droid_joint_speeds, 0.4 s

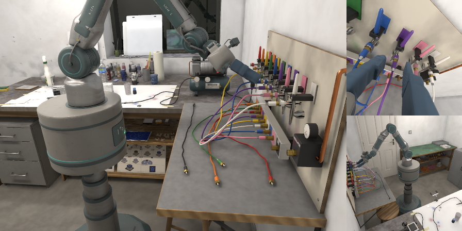R joints 4 25 118 23 -25 144, 704 -88 1138, 84 -22 -50, -7 -95 31, 43. Torso joints 266. Base. Camera 545 -966 1363, -14 91 -38, 99 13 -4

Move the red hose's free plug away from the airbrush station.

[0.25, -0.17, 0.36, 0.21, -0.19, 0.19, 0.52, 0.000, 0.000, 0.000, 0.000]
